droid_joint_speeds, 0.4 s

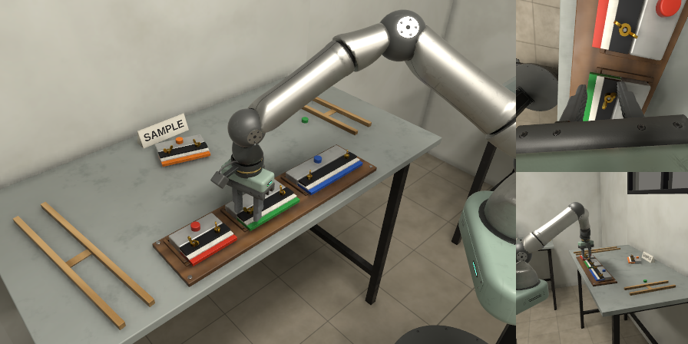R joints 26 56 52 85 -48 63 -30, 635 53 60, 1 0 -100, 91 -41 0, 42. Torso joints 534. Camera 481 813 768, 13 -78 -61, -99 -17 0

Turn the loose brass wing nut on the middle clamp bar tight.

[-0.08, -0.14, -0.30, 0.00, 0.27, -0.13, 1.49, 0.62, 0.000]
